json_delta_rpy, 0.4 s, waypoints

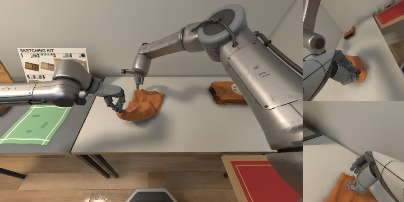R 734 91 80, 0 13 -99, 100 0 0, 35, tips 14 25 134, 25 77 136, 7 77 135, -11 78 131. L 484 155 144, 0 0 -100, -46 89 0, 0, tips 17 -42 135, 25 -56 136, 6 -49 134, -11 -51 131. Base. Head 0 46. Camera 136 2 559, 69 0 -72, 0 -100 0

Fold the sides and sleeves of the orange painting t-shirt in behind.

{"right": {"position": {"x": -14.0, "y": 16.0, "z": -46.0}, "rotation": {"roll": -1.4, "pitch": 0.4, "yaw": -0.1}, "thumb": {"thumb_x": 0.5, "thumb_y": -0.1, "thumb_z": 0.0}, "index": {"index_x": 0.0, "index_y": 0.1, "index_z": 0.0}, "middle": {"middle_x": 0.0, "middle_y": 0.1, "middle_z": 0.0}, "ring": {"ring_x": 0.0, "ring_y": 0.1, "ring_z": 0.0}}, "left": {"position": {"x": 0.1, "y": 1.1, "z": -0.2}, "thumb": {"thumb_x": 1.8, "thumb_y": -19.2, "thumb_z": -6.8}, "index": {"index_x": -3.0, "index_y": 12.4, "index_z": -4.7}, "middle": {"middle_x": 0.0, "middle_y": 1.7, "middle_z": -0.9}, "ring": {"ring_x": 0.0, "ring_y": -1.2, "ring_z": 0.2}}, "base": {"forward": -1.0, "left": 0.0, "turn_left": 0.0}}
